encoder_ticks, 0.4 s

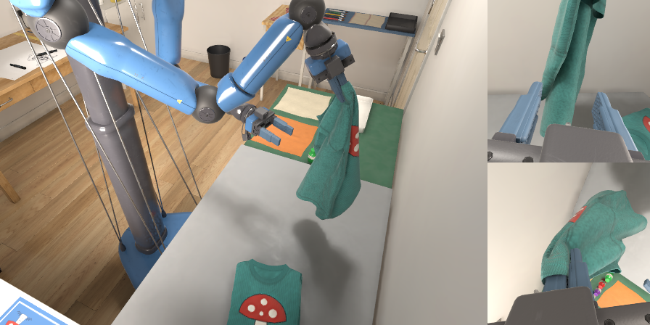R joints -25 49 93 -5 -111 79, 666 32 547, 50 14 -85, -71 -50 -50, 6. L joints -14 -21 115 15 -11 -15, 511 95 325, 95 -29 -11, -29 -96 -1, 60. Torso joints 844. Base. Camera 712 -698 958, -29 67 -68, 92 40 1
1769,2608,3110,1991,780,2949,6,1885,1812,3353,2214,1926,1878,60,844,0,0,2048

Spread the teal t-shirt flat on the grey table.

1768,2607,3110,1991,778,2970,0,1875,1815,3353,2136,1928,1960,60,844,0,0,2048
